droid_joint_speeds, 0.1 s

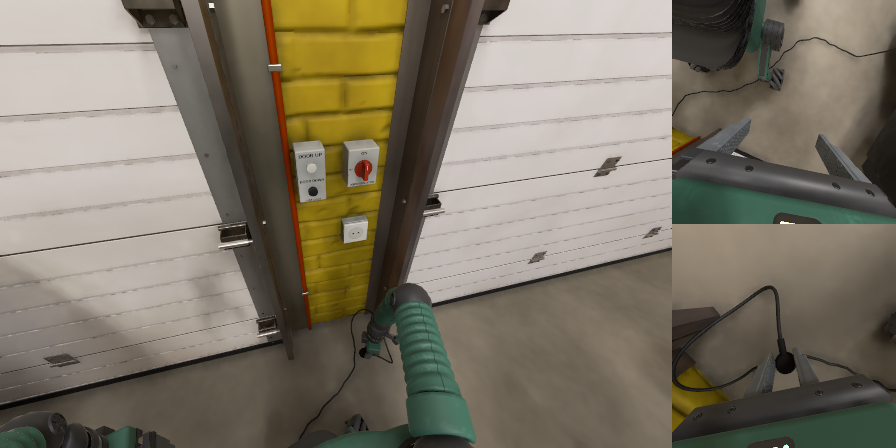R joints 34 92 6 75 -2 14 -87, 443 -378 102, 6 8 -99, -82 57 0, 31. L joints 16 4 2 136 0 41 -14, 337 267 531, 0 0 -100, 0 100 0, 110. Torso joints 197. Base. Head -29 40. Camera 107 -42 1194, 67 -37 -65, -48 -88 0

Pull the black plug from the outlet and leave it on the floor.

[-0.07, 0.31, -0.02, -0.34, -0.02, 0.00, 0.02, 1.00, 0.00, 0.00, 0.00, 0.00, 0.00, 0.00, 0.00, 0.00, 0.000, 0.000, 0.000, 0.00, 0.00, 0.00]
